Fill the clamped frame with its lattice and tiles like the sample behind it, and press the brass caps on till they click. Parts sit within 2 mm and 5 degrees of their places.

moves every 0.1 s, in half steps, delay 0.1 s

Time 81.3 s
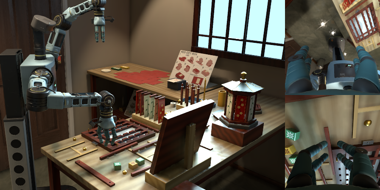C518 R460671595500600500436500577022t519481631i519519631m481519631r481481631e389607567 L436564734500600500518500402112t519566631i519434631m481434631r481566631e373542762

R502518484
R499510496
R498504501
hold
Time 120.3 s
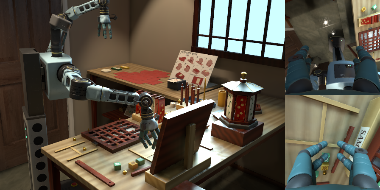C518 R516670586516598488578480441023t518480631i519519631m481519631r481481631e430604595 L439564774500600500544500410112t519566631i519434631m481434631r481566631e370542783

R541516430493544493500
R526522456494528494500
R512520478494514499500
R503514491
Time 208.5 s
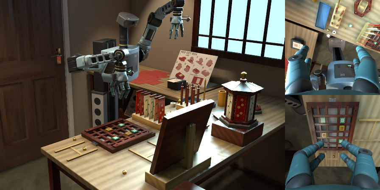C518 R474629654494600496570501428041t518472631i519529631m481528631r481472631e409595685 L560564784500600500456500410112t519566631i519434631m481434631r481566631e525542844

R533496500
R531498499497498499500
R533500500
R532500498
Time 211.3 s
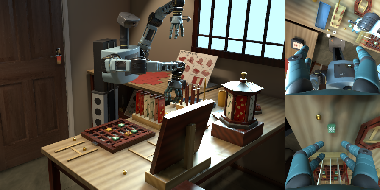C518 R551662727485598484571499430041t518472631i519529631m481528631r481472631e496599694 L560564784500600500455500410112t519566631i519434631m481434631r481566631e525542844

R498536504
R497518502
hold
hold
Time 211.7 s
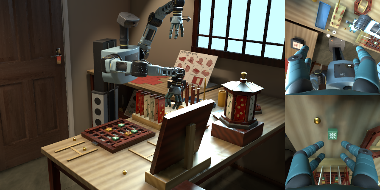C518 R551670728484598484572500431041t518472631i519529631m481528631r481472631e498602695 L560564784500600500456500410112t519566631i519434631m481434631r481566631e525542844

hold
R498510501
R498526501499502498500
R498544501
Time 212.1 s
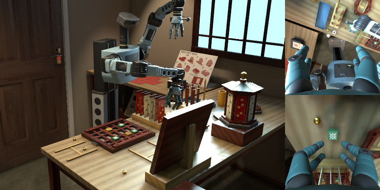C518 R551672728485598485572500431041t518472631i519529631m481528631r481472631e497602694 L560564784500600500456500410112t519566631i519434631m481434631r481566631e525542844

R497552499
R497546499
R497534499
R498520501t500503500i500495499m500495499r500506499
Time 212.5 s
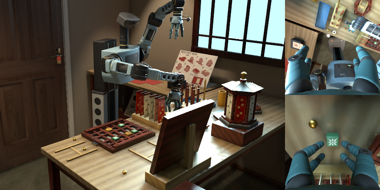C518 R551680728485598484571500430041t518472631i519529631m481528631r481472631e498606695 L560564784500600500456500410112t519566631i519434631m481434631r481566631e525542844

Ri500497500m500497500r500503500
Rt500504499i500494499m500494499r500506499
R498500501t500499500i500501500m500501500r500500501
Rt500503499i500495499m500496499r500505499
Rt500503501i500497501m500497501r500503501
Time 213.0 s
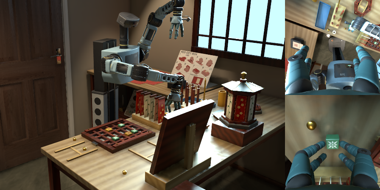C518 R551682728485598484571500430033t518475630i519524630m481524630r481476631e498607695 L560564784500600500456500410112t519566631i519434631m481434631r481566631e525542844

Rr500504500
Rt500503501i500497501m500497501r500504501
Rt500499500i500501500m500496500r500505500
Rm500495500r500505500
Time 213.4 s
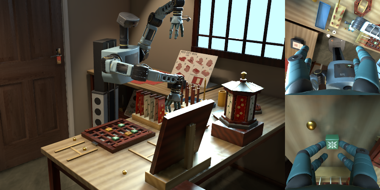C518 R551682728485598484571500430029t518477631i519522631m481521631r481480631e498607695 L560564784500600500456500410112t519566631i519434631m481434631r481566631e525542844

Rm500495500r500505500
Rm500496500r500505500
Rm500495500r500505500
Rm500495500r500505500
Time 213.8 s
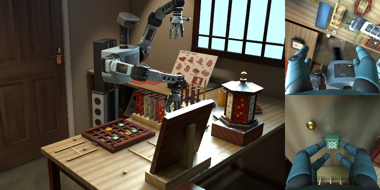C518 R551682728485598484571500430031t518476631i519523631m481516631r481486631e498607695 L560564784500600500456500410112t519566631i519434631m481434631r481566631e525542844

Rm500495500r500505500
Rm500495500r500505500
Rm500495500r500505500
Rm500495500r500504500
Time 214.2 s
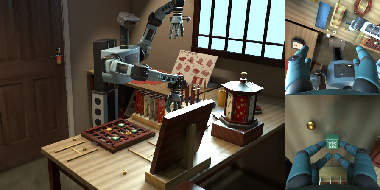C518 R551682728485598484571500430031t518476631i519523631m481510631r481492631e498607695 L560564784500600500456500410112t519566631i519434631m481434631r481566631e525542844

Rm500495500r500503500
Rt500504499i500494499m500495498r500506497
Rt500504500i500496500m500497499r500502499
Rt500504500i500499500
Rt500502499i500495498m500493497r500507497
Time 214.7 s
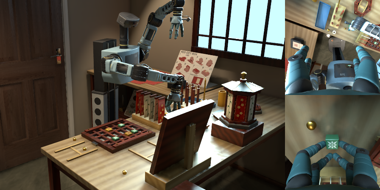C518 R551682728485598484571500430028t518478631i519522631m481507631r481494631e498607695 L560564784500600500456500410112t519566631i519434631m481434631r481566631e525542844

Rt500506498i500488496m500487494r500513494
Rt500509497i500483494m500483491r500518491
hold
Rt500510497i500485495m500483491
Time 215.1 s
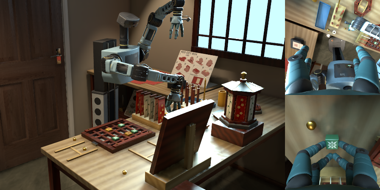C518 R551682728485598484571500430025t518479630i519520630m481506631r481495631e498607695 L560564784500600500456500410112t519566631i519434631m481434631r481566631e525542844

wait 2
R498492501
R498480501
R498456501
R496432501e494468494
R493400497501500494500e484448487
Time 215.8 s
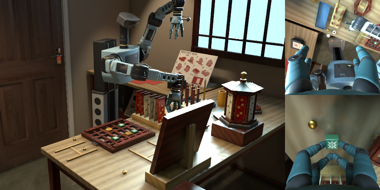C518 R551679728485598484572500430025t518479630i519520630m481506631r481495631e498606695 L560564784500600500456500410112t519566631i519434631m481434631r481566631e525542844

R491374494500500488500
R484352487501500480500
R476342478500502474500
R463342465501502468500
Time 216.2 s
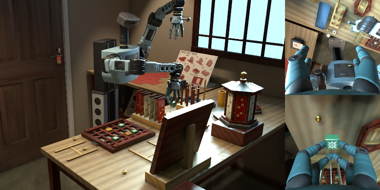C518 R550659727492598485571495430025t518479630i519520630m481506631r481495631e493596691 L560564784500600500456500410112t519566631i519434631m481434631r481566631e525542844

R451348451499502465500e398446450
R432366430494502466500e380462447
R418386411492502469500e363480448
R404422393489502476500e355506454
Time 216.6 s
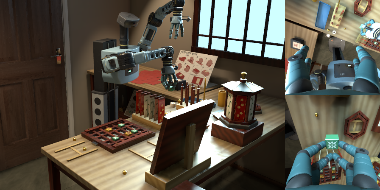C518 R543633719512598484568480430025t518479630i519520630m481506631r481495631e476587682 L560564784500600500456500410112t519566631i519434631m481434631r481566631e525542844

R394454383487504484500e350524464
R388478377484504494500
R385492379484504501500
R380498382484504505500
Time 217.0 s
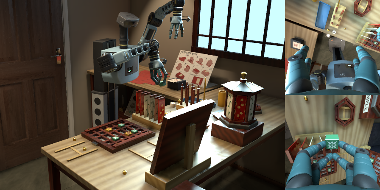C518 R526622699524595478564467431025t518479630i519520630m481506631r481495631e449590675 L559564784500600500456500410112t519566631i519434631m481434631r481566631e525542844

R374500389484506508500
R367500396482506509500
R359500406483506511500
R353500414483506511500
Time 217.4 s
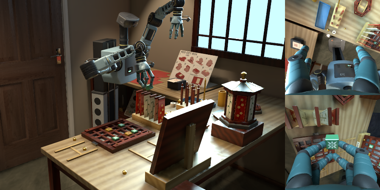C518 R505622679521593469564463432025t518479630i519520630m481506631r481495631e426601676 L559564784500600500456500410112t519566631i519434631m481434631r481566631e525542844

R350500424485506514500
R347506430489506519500
R346514433492506524500e406522579
R353538436503506529500e406492586
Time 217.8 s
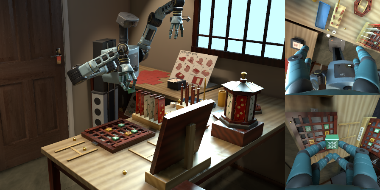C518 R480623664514591461564462434025t518479630i519520630m481506631r481495631e407612687 L559564784500600500456500410112t519566631i519434631m481434631r481566631e525542844

R363564441511504531500e413456590
R383594450520504530500e437450575
R403620458525502527500
R429642468527502523500
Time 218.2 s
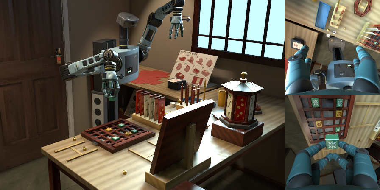C518 R456633654498594466568476431025t518479630i519520630m481506631r481495631e392608701 L559564784500600500455500410112t519566631i519434631m481434631r481566631e525542843

R450652478525502517500
R468646488522502512500e507496488
R480630494517500508500e509502485
R487602499e509506485
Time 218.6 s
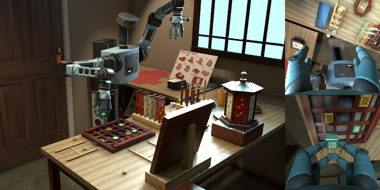C518 R446658649487597481569495428025t518479630i519520630m481506631r481495631e391604703 L559564784500600500455500410112t519566631i519434631m481434631r481566631e525542843

R492576503504500502500
R497548502
R498526504
R499512503
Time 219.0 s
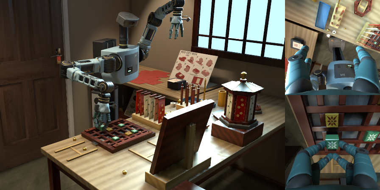C518 R445674649484598485569500428025t518479630i519520630m481506631r481495631e392605701 L559564784500600500455500410112t519566631i519434631m481434631r481566631e525542844

hold
hold
hold
R498500504
R498502504
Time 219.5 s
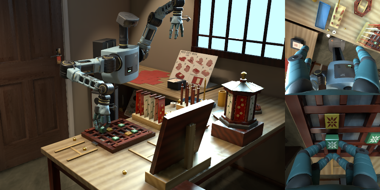C518 R445675649485598485569500428025t518479630i519520630m481506631r481495631e392605701 L559564784500600500456500410112t519566631i519434631m481434631r481566631e525542844

R498508504501500502500
R499514503
R499518503
R501520502
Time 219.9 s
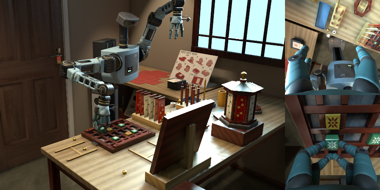C518 R444677649484598486569501428025t518479630i519520630m481506631r481495631e393605700 L559564784500600500456500410112t519566631i519434631m481434631r481566631e525542844

R499516503
R499512503t500507498i500489497m500487494r500513494
Rt500503499i500496499m500496498r500504498
R499506503t500499500i500501500m500501500r500499500
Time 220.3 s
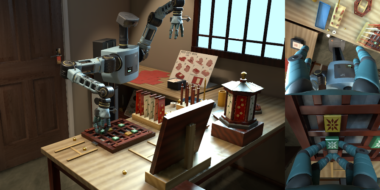C518 R445680649484598486569501428025t518479630i519520630m481506631r481495631e393605699 L559564784500600500456500410112t519566631i519434631m481434631r481566631e525542844

R498506501t500497500i500503500m500503500r500497500
Rt500495500i500505500m500505499r500495499
Rt500487501i500513501m500520500r500479500
Rt500486501i500515501r500480500
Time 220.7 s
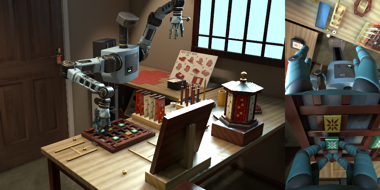C518 R445680649484598486569501428028t518477630i519521630m481509631r481492631e393605699 L559564784500600500456500410112t519566631i519434631m481434631r481566631e525542844

Rt500486501i500516501
Rt500497500i500516501
Rt500506500i500515502
Rt500509500i500500501
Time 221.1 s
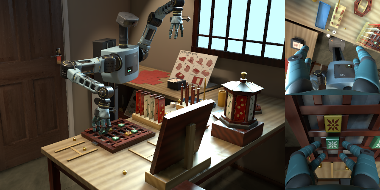C518 R444680649484598486569501428055t518463631i519534630m481527631r481473631e393605699 L559564784500600500456500410112t519566631i519434631m481434631r481566631e525542844

Ri500491501
Rt500506500i500489500
hold
Rt501504500i500494500
